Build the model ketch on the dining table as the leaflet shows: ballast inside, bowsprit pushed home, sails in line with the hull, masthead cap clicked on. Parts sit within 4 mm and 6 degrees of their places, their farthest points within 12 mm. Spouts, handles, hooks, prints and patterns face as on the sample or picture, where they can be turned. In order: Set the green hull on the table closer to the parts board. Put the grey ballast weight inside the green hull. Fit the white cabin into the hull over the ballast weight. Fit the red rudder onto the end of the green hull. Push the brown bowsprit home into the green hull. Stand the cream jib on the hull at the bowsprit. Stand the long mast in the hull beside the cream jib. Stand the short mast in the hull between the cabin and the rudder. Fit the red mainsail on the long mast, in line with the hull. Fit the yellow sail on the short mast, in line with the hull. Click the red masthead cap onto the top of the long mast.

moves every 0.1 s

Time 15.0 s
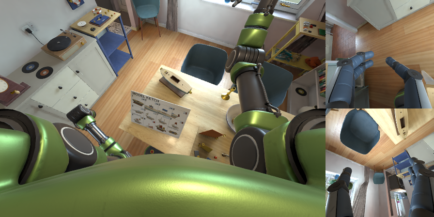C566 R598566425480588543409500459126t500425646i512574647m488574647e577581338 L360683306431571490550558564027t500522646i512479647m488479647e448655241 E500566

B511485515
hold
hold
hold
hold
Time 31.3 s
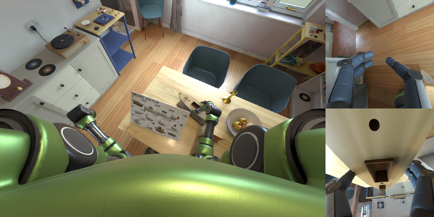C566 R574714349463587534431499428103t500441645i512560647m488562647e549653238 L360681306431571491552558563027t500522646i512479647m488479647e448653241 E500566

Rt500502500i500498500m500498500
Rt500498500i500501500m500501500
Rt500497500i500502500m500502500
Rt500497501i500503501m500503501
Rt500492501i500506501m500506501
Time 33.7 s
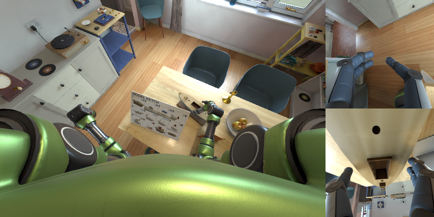C566 R576711348463587534431499428125t500428646i512570647m488570647e549653238 L360681307431572491552558563027t500522646i512479647m488479647e448653242 E500566

R510470492i500489500
R505467499499505502500t500511500i500490500m500489500
R500464507497508503500t500511500i500490500m500489500
R497465512497511503500t500511500i500489500m500489500
R496468513497511502500t500511500i500490500m500489500
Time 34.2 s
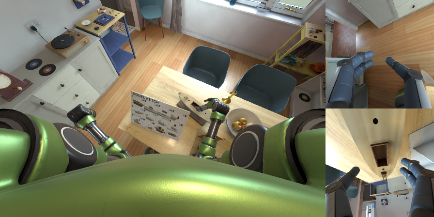C566 R578697348463586535426495433090t500446646i512554647m488552647e549653238 L360681307431572491552558563027t500522646i512479647m488479647e448653242 E500566

R498476510498509502500t500511500i500489500m500489500
R498482506499507501500t500511500i500489500m500488500
Rt500511500i500489500m500488500
R499494501t500511500i500489500m500488500
Rt500512500i500488500m500488500
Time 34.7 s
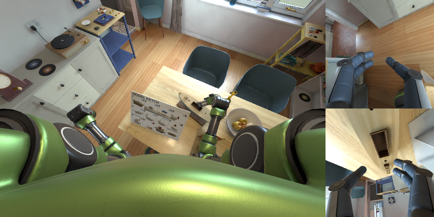C566 R577691351466587536420493441058t500462646i512538647m488536647e551653240 L360681307431572491552558563027t500522646i512479647m488479647e448653242 E500566

Rt500512500i500488500m500488500
Rt500512500i500487500m500489500
Rt500506500i500494500m500494500
Rt500504500i500494500m500496500
Rt500506498i500495499m500495499 B499499498
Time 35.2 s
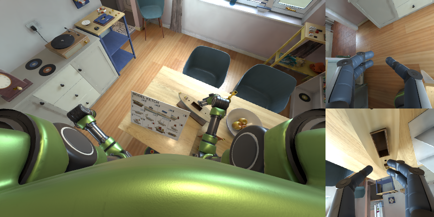C566 R577690351466587536420493441031t500475646i512525647m488523647e551653241 L360681307431572491552558563027t500522646i512479647m488479647e448653242 E500566

Rt500502500i500497500m500499500 B493493489
B482483473
B470473458
Rt500499500 B463467448
B461464444
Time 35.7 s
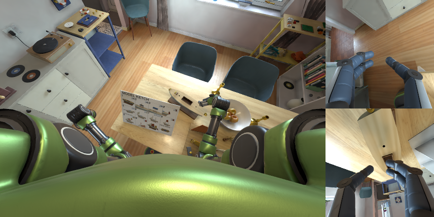C567 R587695347466587537419493441027t500477646i512522647m488522647e560658236 L369686305431572491552558562027t500522646i512479647m488479647e458658238 E500566

R502499497 B463467448
B471474458
B482484474
B494495490
hold
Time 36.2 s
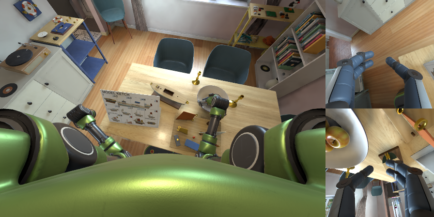C566 R576688349465586537420493441027t500477646i512522647m488522647e549652240 L359678305430571491551558563027t500522646i512479647m488479647e446652242 E500566

hold
hold
hold
hold
hold
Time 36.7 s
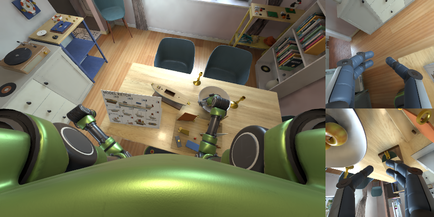C566 R577692350466587537420493441027t500477646i512522647m488522647e550655240 L360683307431572491552558563027t500522646i512479647m488479647e448655241 E500566

hold
hold
hold
hold
hold
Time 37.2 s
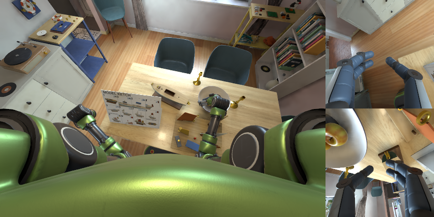C566 R579691352466587536420493441027t500477646i512522647m488522647e553654241 L362682308431572491552558563027t500522646i512479647m488479647e450654243 E500566

hold
R494501496499499500500
R485501493497499500500
R474498484495499498500
R467492475493499495500
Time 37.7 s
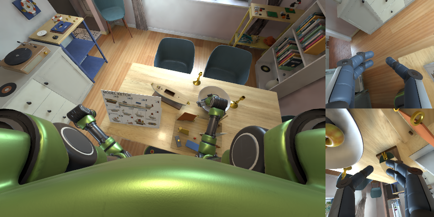C566 R573692351466588534420492440027t500477646i512522647m488522647e551654240 L360682308431572491552558563027t500522646i512479647m488479647e448654243 E500566

R463484462492499491500
R462479453491500489500
R462479446491501489500
R463482443491502489500
R463490441491501491500
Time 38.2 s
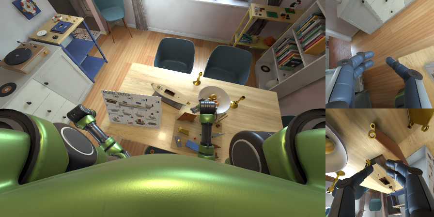C566 R558685332479595523419496441027t500477646i512522647m488522647e553652225 L360682308431572491552558563027t500522646i512479647m488479647e449654243 E500566

R463498440491500492500
R464507440491499493500
R465514441492498493500
R466521442492497494500
R468527443492496494500
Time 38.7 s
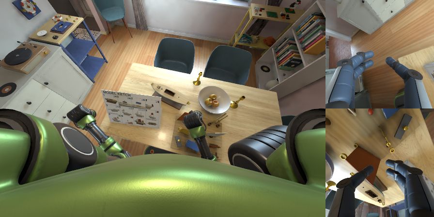C566 R543688309490599512420499441027t500477646i512522647m488522647e569646214 L360682308431572491552558563027t500522646i512479647m488479647e449654243 E500566

R471533444493495494500
R475538446493494494500
R480542451494493495500
R485545457495493496500
R490543467496495496500
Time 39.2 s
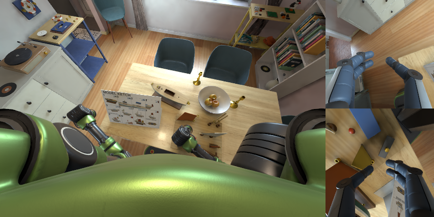C566 R533703288497600503425500434027t500477646i512522647m488522647e589643221 L360682308431572491552558563027t500522646i512479647m488479647e448654243 E500566

R495539476497496497500
R497531486
R499523492
R500514496
hold
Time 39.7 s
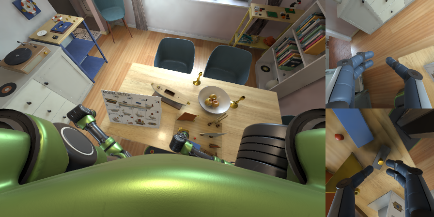C566 R531715281500600500427500432027t500477646i512522647m488522647e592643227 L360682308431572491552558563027t500522646i512479647m488479647e448654243 E500566

R500502499
hold
hold
R499503501500501500500
R499508501500502500500
R498513502500503500500
